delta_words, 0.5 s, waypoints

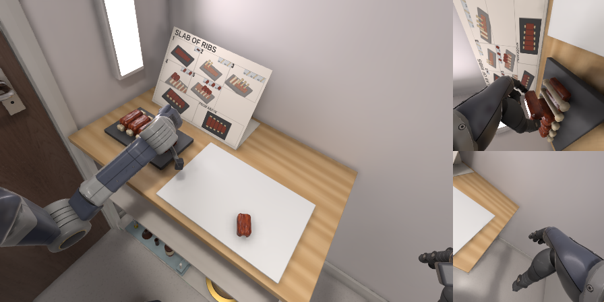R 380 408 91, 0 100 0, 56 0 83, 96, tips 15 -12 123, 21 106 124, 4 106 125, -13 107 122, -28 104 102. L -150 574 588, -59 64 49, -64 0 -77, 42, tips 15 -7 124, 15 -84 125, 6 -45 63, -10 -43 56, -22 -42 51. Base. Camera 669, 9 75 66, 99 -12 0

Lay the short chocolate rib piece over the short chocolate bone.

R right 0 L left 9 down 15 away 8 ccw 6 close 15t501478498i502521497m500501500r500500500l501500500 B500500500
